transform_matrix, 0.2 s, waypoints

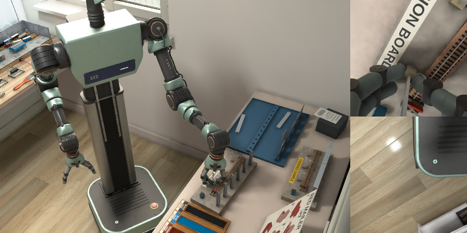R 99 -241 670, 0 0 -100, -1 100 0, 126, tips 0 -75 146, 12 74 147, -12 74 147. L 577 244 826, 4 -11 -99, 58 81 -7, 10, tips 0 11 144, 12 -11 145, -12 -20 147. Base. Camera 1527 -369 2139, -70 33 -64, 46 89 -4
right matrix: -1.000 -0.009 -0.004 0.099 -0.009 1.000 -0.002 -0.241 0.004 -0.002 -1.000 0.670; gripper: 0.126; thumb: 0.000 -0.075 0.146; index: 0.012 0.074 0.147; middle: -0.012 0.074 0.147
left matrix: -0.816 0.576 0.045 0.577 0.568 0.815 -0.114 0.244 -0.103 -0.068 -0.992 0.826; gripper: 0.010; thumb: 0.000 0.011 0.144; index: 0.012 -0.011 0.145; middle: -0.012 -0.020 0.147
base: 0.000 0.000 0.000

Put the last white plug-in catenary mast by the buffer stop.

right matrix: -1.000 0.000 -0.001 0.098 0.000 1.000 -0.001 -0.240 0.001 -0.001 -1.000 0.670
left matrix: -0.816 0.576 0.045 0.577 0.568 0.815 -0.114 0.244 -0.102 -0.068 -0.992 0.825; thumb: 0.000 0.014 0.143; index: 0.012 -0.014 0.144
